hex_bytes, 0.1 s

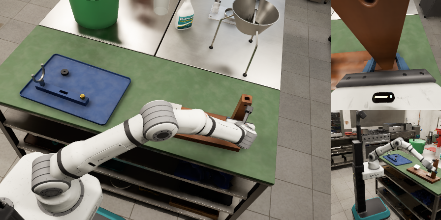R 400 1008 716, 16 64 75, 98 0 -21, 54. Base. Camera 1124, 8 80 60, 100 -10 0

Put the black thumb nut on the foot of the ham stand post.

7EF7FD74C80080080082E800800800
